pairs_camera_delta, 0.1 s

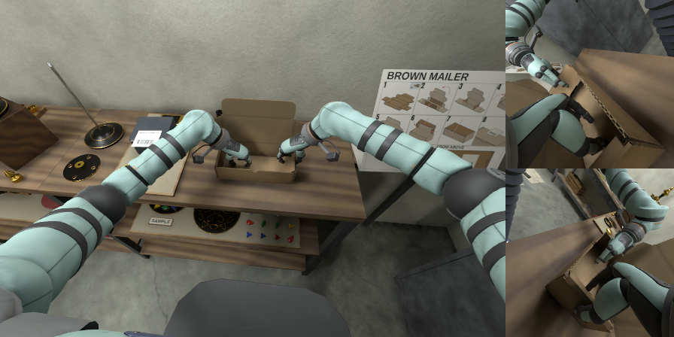R 114 -22 670, 9 51 86, -99 -5 13, 17, tips 13 18 104, 13 59 104, 5 37 59. L -40 -13 710, 2 47 88, -99 -8 7, 16, tips 11 -19 103, 13 -59 104, 6 -36 56. Base. Head 6 50. Camera 578, -1 -59 -80

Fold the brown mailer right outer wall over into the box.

R: position x=+2 y=+0 z=+2 rotation rx=-0.1 ry=-0.1 rz=+0.1 grip=-13 thumb thumb_x=+0 thumb_y=+10 thumb_z=-1 index index_x=+1 index_y=-8 index_z=-1 middle middle_x=+0 middle_y=+0 middle_z=-1 | L: position x=-2 y=+6 z=+9 rotation rx=-0.4 ry=-0.3 rz=+0.3 grip=+8 thumb thumb_x=+1 thumb_y=+4 thumb_z=+1 index index_x=+0 index_y=-5 index_z=+1 middle middle_x=+0 middle_y=-1 middle_z=+1 | base forward=+0 left=+0 turn_left=+0.0
